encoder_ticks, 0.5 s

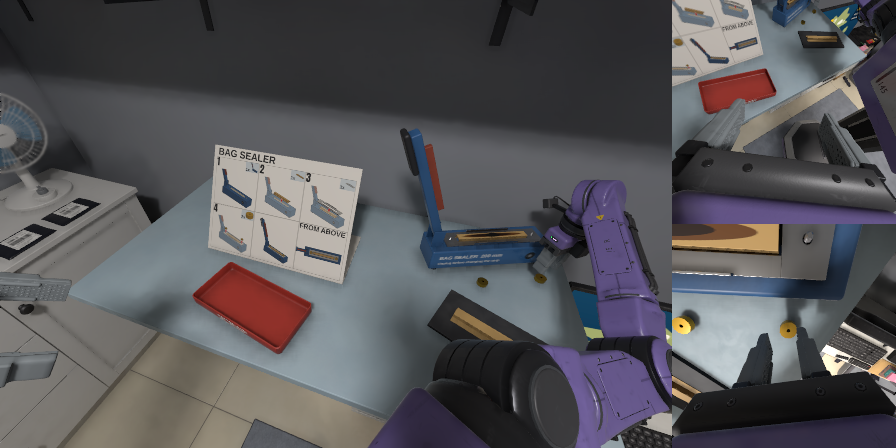R joints -52 47 -94 76 11 132 -82, 74 -778 902, 2 -2 -100, -46 -89 0, 33. L joints 116 48 82 98 129 83 -81, 449 47 1167, -22 -75 -62, -97 26 3, 94. Torso joints 723. Base. Camera 110 -60 1452, 54 -53 -65, -71 -71 0
1451,2581,979,2914,2176,3550,1118,33,3368,2593,2985,3168,3513,2992,1121,94,723,0,0,2048

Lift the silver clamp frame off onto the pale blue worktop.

1446,2628,1022,2913,2410,3556,712,50,3368,2591,2985,3166,3512,2991,1121,94,723,0,0,2048
